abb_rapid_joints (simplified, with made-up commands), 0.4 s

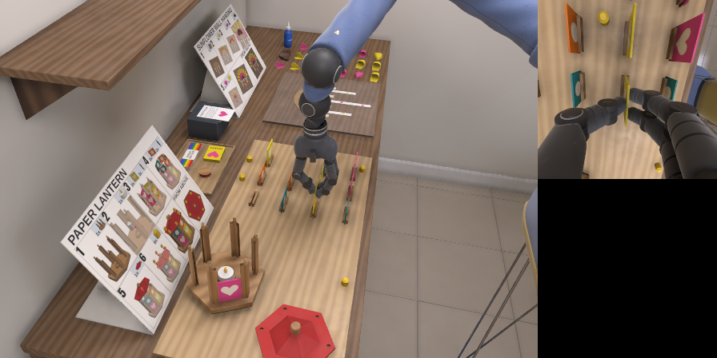R joints 112 38 -125 116 -66 11 -17, 657 -215 899, -9 0 -100, -100 -2 9, 0, tips 0 -11 176, 15 9 178, -15 9 178. Torso joints 685. Base. Camera 550 764 1742, 18 -75 -64, -97 -25 1
MoveAbsJ [111.8,38.0,-125.0,116.1,-65.6,11.1,-17.3], v10, fine, tool0;
g_MoveTo 0.0;
Set_thumb [0.0,-11.3,176.1];
Set_index [15.2,9.1,177.6];
Set_middle [-15.2,8.9,177.7];
Set_torso [684.9];
Set_base [0.0,0.0,0.0];

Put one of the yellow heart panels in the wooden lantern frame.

MoveAbsJ [117.3,32.3,-121.8,112.3,-68.6,20.0,-23.5], v300, fine, tool0;
Set_thumb [0.0,1.2,170.3];
Set_index [15.2,-0.7,173.7];
Set_middle [-15.2,0.0,173.7];
